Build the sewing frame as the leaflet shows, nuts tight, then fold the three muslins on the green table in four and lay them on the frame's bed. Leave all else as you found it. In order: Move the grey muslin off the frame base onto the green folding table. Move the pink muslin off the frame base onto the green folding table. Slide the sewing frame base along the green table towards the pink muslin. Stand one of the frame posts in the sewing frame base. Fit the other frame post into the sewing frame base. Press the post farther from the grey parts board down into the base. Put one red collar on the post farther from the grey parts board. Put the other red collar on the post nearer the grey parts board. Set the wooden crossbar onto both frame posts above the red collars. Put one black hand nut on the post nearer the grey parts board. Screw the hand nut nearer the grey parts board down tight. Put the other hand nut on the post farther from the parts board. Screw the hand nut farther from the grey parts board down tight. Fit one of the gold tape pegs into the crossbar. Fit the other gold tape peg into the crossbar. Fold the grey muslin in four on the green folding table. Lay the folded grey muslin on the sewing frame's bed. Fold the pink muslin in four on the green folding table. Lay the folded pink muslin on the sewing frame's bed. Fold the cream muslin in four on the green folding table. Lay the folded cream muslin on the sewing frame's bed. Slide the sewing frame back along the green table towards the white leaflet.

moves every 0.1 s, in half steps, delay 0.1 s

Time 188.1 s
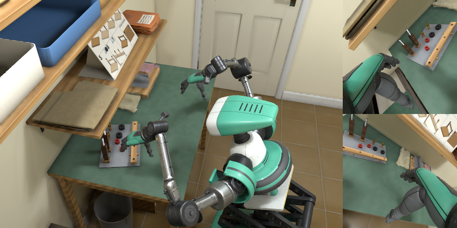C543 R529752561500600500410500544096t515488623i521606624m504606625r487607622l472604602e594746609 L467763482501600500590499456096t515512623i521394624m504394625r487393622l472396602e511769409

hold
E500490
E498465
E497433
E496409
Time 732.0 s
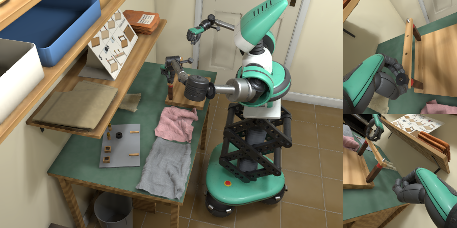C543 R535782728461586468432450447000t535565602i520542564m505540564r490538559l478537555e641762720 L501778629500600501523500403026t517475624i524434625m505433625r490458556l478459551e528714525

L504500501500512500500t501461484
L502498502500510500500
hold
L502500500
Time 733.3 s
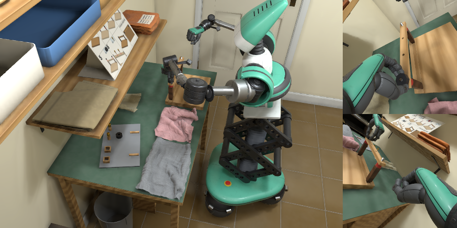C543 R535782728461586469432450447000t535565602i520542564m505540564r490538559l478537555e641762720 L502778629500600501507501400026t518475624i522434625m505434625r490457556l478459551e527718525

L500498502500518500500
L502498502500516500500t494461483m500516493
L502500502500514500500
L502500502500510500500
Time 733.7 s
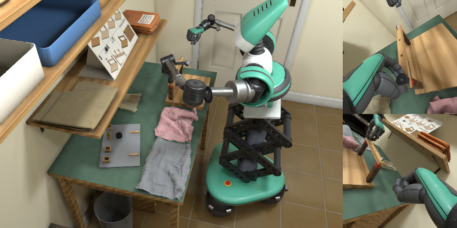C543 R535782728461586469432450447000t535565602i520542564m505540564r490538559l478537555e641762720 L502778629500600501497501400026t520476624i522434625m505435625r490457556l478459551e526721525

Lt492461483i500521492
hold
Lt491461483i499520493
Lt492461483i497516494m501517493
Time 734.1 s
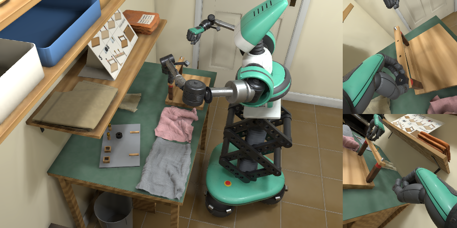C543 R535782728461586469432450447000t535565602i520542564m505540564r490538559l478537555e641762720 L502778629500600501494501400024t518475624i525437625m504434625r490457556l478459551e526721526

L498498500500504500500
L498498500500508500500
L498500502500512500500
L498498502500514500500t492462483m501518492
L498498500500518500500
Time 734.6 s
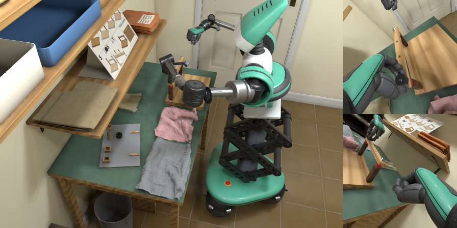C543 R535782728461586469432450447000t535565602i520542564m505540564r490538559l478537555e641762720 L502778629501600501490501400025t518475624i525437625m504434625r490457556l478459551e525722526

L498498502500520500500
L498498502500520502500e496500513
L498498502500518502500t490462483
L498498500500516500500
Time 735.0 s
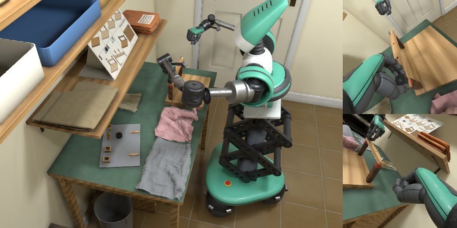C543 R535781728461586469432450447000t535565602i520542564m505540564r490538559l478537555e641762720 L502778629501600501479501402024t518475624i525437624m504434625r490457556l478459551e525724528

hold
hold
hold
Lt496480494i498507498m501510496
Lt500501500i500501500m500501500
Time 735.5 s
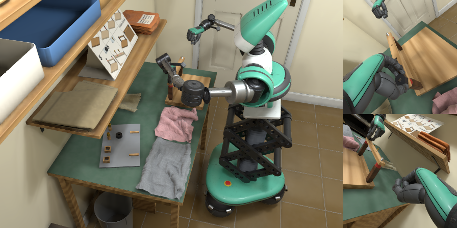C543 R535781728461586469432450447000t535565602i520542564m505540564r490538559l478537555e641762720 L502778629501600501474501404024t518475624i525437624m504434625r490457556l478459551e524724529

Li500499500m500499500
Lt498501500i500499500m500498500
L498500500t498501500i500498500m500498500
Lt498502500i500497500m500497500
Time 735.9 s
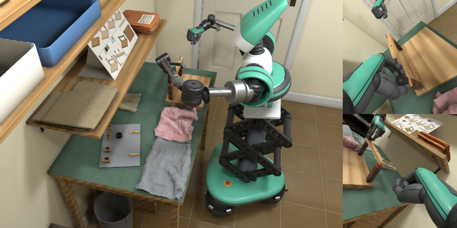C543 R535782728461586468432450447000t535565602i520542564m505540564r490538559l478537555e641762720 L502778630501600501473501404029t520478624i525435625m504432625r490457556l478459551e524724529

L500500500t497507500i500490500m501492500r500501504l500500502
Lt495512499i499486500m501488500l500501503
Lt496509500m502491500r500502507l501503504
Lt498504500l501502505
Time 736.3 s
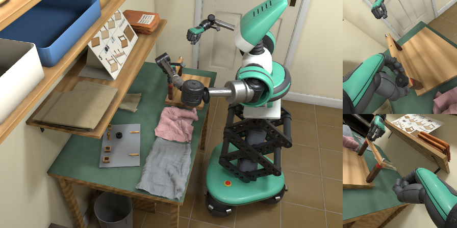C543 R535782728461586468432450447000t535565602i520542564m505540564r490538559l478537555e641762720 L502778630501600501472501404043t517484624i525426625m505424626r490458559l478459553e524724529

Lt500499500r500499503l500500503
Lt500498500r500500502l500500503
Lr500500502
Lr500501502
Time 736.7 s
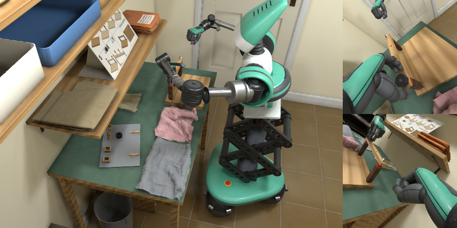C543 R535782728461586468432450447000t535565602i520542564m505540564r490538559l478537555e641762720 L502778630501600501472501404052t515487624i524420625m506420626r490459564l478461558e524724529

Ll500500501
Lr500501501
hold
L500494500
L500486500500498500500
L500478500500494500500
L500474498500492500500
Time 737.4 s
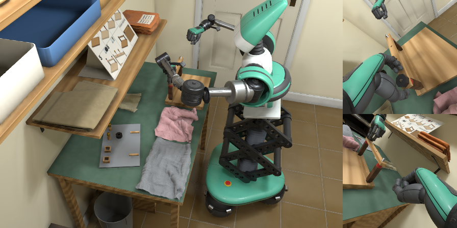C543 R535782728461586468432450447000t535565602i520542564m505540564r490538559l478537555e641762720 L502777630501600501473501404052t515487624i524420625m506420626r490460566l478461559e524724529

L499474494500488500500
L498480490500484500500
L498486484500478500500
L496488476500476500500
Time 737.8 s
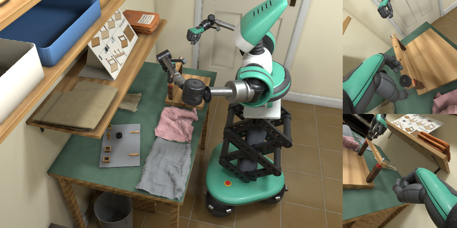C543 R535782728461586468432450447000t535565602i520542564m505540564r490538559l478537555e641762720 L502772629501600501481501402052t515487624i524420625m506420626r490460566l478461559e525721527

L495488466500474500500
L493490459500474500500
L491494455500472500500e523480456
L491498453500472500500e524484458
